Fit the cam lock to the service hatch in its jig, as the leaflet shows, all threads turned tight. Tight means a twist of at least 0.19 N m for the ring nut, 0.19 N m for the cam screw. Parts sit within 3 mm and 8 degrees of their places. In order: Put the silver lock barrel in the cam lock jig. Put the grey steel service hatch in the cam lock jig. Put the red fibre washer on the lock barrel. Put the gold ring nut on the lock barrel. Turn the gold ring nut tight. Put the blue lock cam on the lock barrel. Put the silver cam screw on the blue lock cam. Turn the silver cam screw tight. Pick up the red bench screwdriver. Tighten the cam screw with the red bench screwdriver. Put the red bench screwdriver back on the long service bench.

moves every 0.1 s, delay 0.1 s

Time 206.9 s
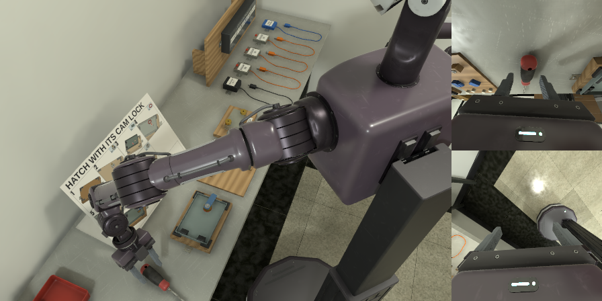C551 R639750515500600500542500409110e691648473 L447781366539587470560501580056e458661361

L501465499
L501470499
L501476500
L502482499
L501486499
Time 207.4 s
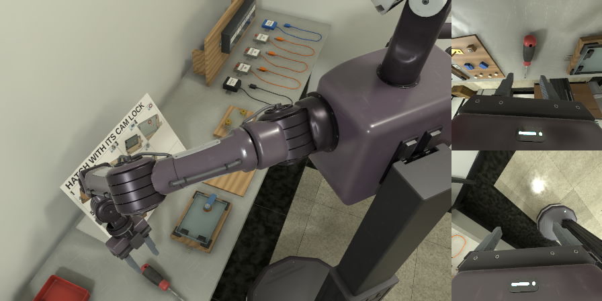C551 R639750514500600500542500409110e691648473 L447763366539587471560501580056e460651352

L501493499
hold
hold
hold
hold
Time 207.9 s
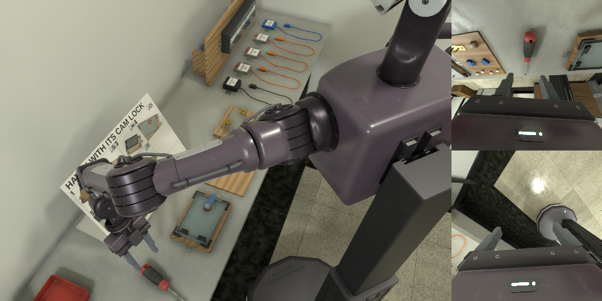C551 R639750514500600500542500409110e691648473 L447760366539587471560500580056e460649351

hold
hold
hold
hold
hold
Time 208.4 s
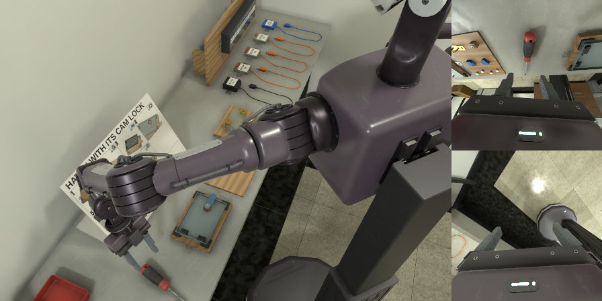C551 R639750514500600500542500409110e691648473 L447760366539587471560500580056e460649351

done
